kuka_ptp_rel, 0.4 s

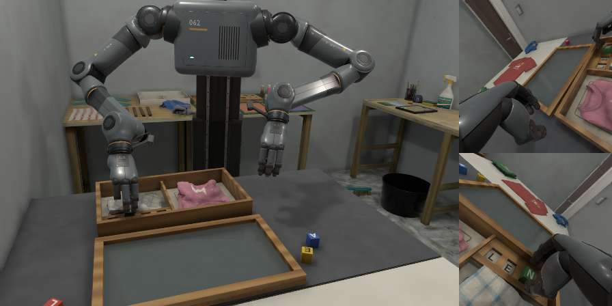R joints 14 53 -52 106 13 -39 44, 531 -181 73, 9 0 -100, 92 38 8, 30, tips 16 19 124, 25 67 126, 6 64 124, -14 43 56. L joints 3 72 -53 137 3 -57 79, 407 179 150, 0 -9 -100, -100 5 0, 33, tips 17 -22 124, 26 -71 124, 6 -71 125, -15 -71 121. Torso joints 788. Base. Camera 1332 114 541, -93 -4 -36, -6 100 4

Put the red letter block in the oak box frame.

R: PTP_REL {A1 0.79, A2 2.31, A3 0.90, A4 3.63, A5 2.42, A6 -2.33, A7 -0.20}
R: GRIP(30.2)
R: SET_index({index_x 0.1, index_y 1.6, index_z 0.0})
L: GRIP(32.8)
